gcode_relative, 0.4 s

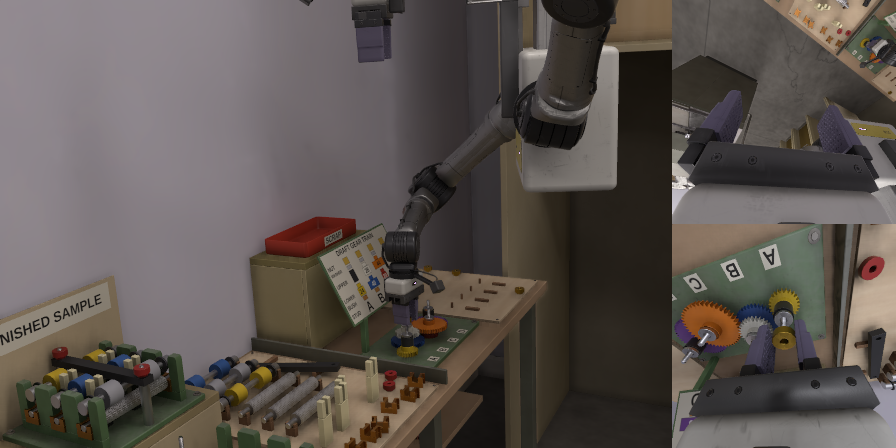R 353 -43 102, 0 0 -100, 42 91 0, 27. L 327 461 729, 0 0 -100, 0 -100 0, 94. Base. Camera 173 1678 756, 18 -95 -23, -98 -17 -7

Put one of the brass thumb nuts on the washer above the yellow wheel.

T1 G91 G1 X0.6 Y0.6 Z-6.8 A0.0 B0.0 C0.0 S0.5
